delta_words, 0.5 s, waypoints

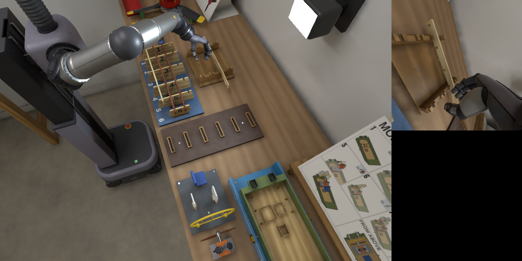R -4 727 750, 7 92 -39, 92 9 38, 22, tips 13 22 104, 18 57 105, 3 56 105, -10 57 102. Base. Camera 843, -3 88 47, 100 4 0

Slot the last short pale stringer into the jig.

R right 76 down 33 away 26 cw 2 tipright 3 close 1t500500500i500500499m500500500r500500500 B500500500
